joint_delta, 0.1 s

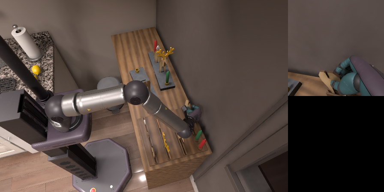R joints 9 76 -12 64 -82 -59 113, 711 17 133, -3 78 -62, 100 4 0, 2, tips 15 41 124, 21 58 125, 4 57 123, -12 64 122, -28 66 109. Torso joints 876. Base. Camera 364 -481 1142, 8 54 -84, 98 -21 -4

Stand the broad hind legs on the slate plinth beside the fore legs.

R484432497563507513508498t500509497i500496499m500496499l500500500 B500500500
